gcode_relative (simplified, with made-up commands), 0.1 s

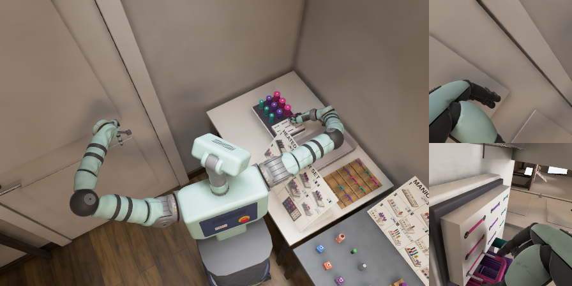R 432 -541 86, 78 14 -60, -17 99 1, 27, tips 13 12 105, 13 66 106, 5 37 54. L 441 330 414, 0 0 -100, -100 0 0, 81, tips 13 10 103, 18 -89 104, 3 -90 105. Base. Camera -431 72 1617, 49 -9 -87, -32 -95 -8

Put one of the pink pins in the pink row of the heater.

T1 G91 G1 X0.0 Y0.0 Z0.0 A0.0 B0.0 C0.0 S31.0
T1 M100 (index) 0.0 1.0 0.0
T1 M100 (middle) 0.0 0.0 1.0
